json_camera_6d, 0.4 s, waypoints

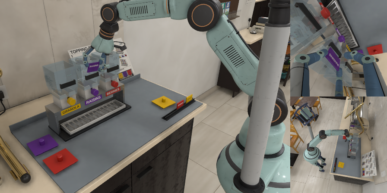R -215 -138 1034, -37 73 58, -26 52 -82, 54, tips 0 -40 147, 21 12 144, -34 22 147. Base. Camera 698, 1 -87 -49
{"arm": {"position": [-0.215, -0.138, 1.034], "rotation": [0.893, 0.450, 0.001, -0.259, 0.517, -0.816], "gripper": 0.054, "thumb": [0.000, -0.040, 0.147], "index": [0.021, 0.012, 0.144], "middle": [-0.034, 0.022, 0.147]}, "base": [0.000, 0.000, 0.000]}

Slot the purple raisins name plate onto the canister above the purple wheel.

{"arm": {"position": [-0.220, -0.138, 1.035], "rotation": [0.890, 0.456, 0.007, -0.259, 0.517, -0.816], "gripper": 0.038, "thumb": [0.000, -0.029, 0.144], "index": [0.022, 0.012, 0.144], "middle": [-0.025, 0.008, 0.143]}, "base": [0.000, 0.000, 0.000]}
